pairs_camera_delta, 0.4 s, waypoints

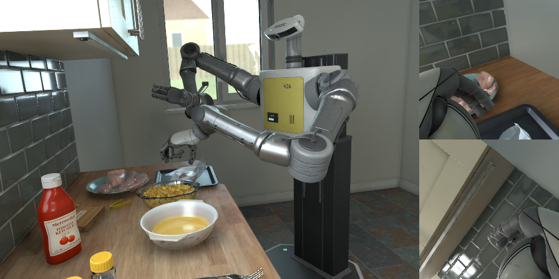R -152 -185 1207, -12 10 -99, -97 -24 9, 104, tips 9 -10 133, 25 112 135, 7 113 135, -11 113 131. L -111 71 1129, -13 79 59, 99 11 7, 69, tips 12 -8 134, 26 -94 135, 7 -93 136, -11 -43 71. Camera 370, -6 -98 -20

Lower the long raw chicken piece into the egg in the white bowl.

R: position x=+0 y=+0 z=-1 rotation rx=+0.0 ry=+0.0 rz=+0.1 | L: position x=+7 y=+6 z=+6 rotation rx=+1.2 ry=+0.4 rz=-18.0 grip=-1 thumb thumb_x=+0 thumb_y=+0 thumb_z=-1 middle middle_x=+0 middle_y=+1 middle_z=+0 ring ring_x=+0 ring_y=+0 ring_z=+0
